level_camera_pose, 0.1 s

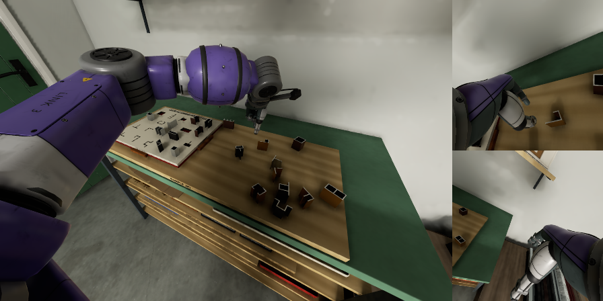R 422 27 -6, 0 100 0, 67 0 74, 96, tips 15 -12 123, 21 106 124, 4 106 125, -13 107 122. L 109 292 479, 0 100 0, -4 0 -100, 15, tips 15 -26 124, 15 -69 126, 7 -43 74, -10 -40 66. Base. Head 27 40. Camera 392, 0 64 77, 100 0 0
R605507248500600500567500574096t500500500i500500500m500500500r500500500 L527573370500600500496500400015t500500500i500500500m500500500r500500500 B500500500 E500500

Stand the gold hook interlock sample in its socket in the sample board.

L536576365500600500474500403015
